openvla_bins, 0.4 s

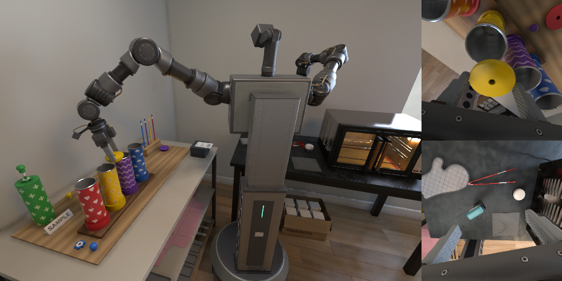R 672 -320 1496, 0 91 43, 100 1 -2, 110. L -419 58 842, 23 85 48, -29 -41 86, 74. Base. Camera 1532, 0 -90 -43

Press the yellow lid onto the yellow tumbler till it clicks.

128 128 128 128 128 128 255 110 138 110 128 128 128 128 128 128 128
